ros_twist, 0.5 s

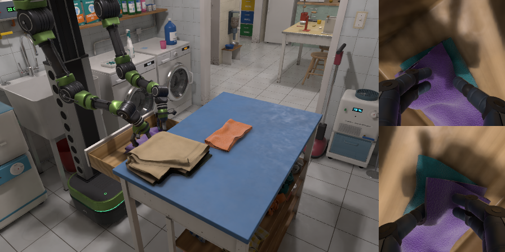R 547 -88 793, -15 1 -99, -80 -59 12, 31, tips 0 -25 146, 12 23 147, -12 23 147. L 547 88 794, -14 0 -99, 80 -59 -11, 32, tips 0 25 146, 12 -23 147, -12 -23 147. Base. Camera 1495 -949 1638, -50 70 -51, 82 57 -3

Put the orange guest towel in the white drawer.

right_twist: {linear: {x: 0.010, y: -0.005, z: 0.059}, angular: {x: 0.00, y: -0.17, z: 0.00}}
right_gripper: {position: 0.045}
right_thumb: {thumb_x: 0.000, thumb_y: -0.012, thumb_z: 0.000}
right_index: {index_x: 0.000, index_y: 0.013, index_z: 0.000}
right_middle: {middle_x: 0.000, middle_y: 0.012, middle_z: 0.000}
left_twist: {linear: {x: 0.009, y: 0.006, z: 0.059}, angular: {x: 0.00, y: -0.18, z: 0.00}}
left_gripper: {position: 0.045}
left_thumb: {thumb_x: 0.000, thumb_y: 0.013, thumb_z: 0.000}
left_index: {index_x: 0.000, index_y: -0.012, index_z: 0.000}
left_middle: {middle_x: 0.000, middle_y: -0.013, middle_z: 0.000}
cmd_vel: {linear: {x: 0.000, y: 0.000}, angular: {z: 0.000}}
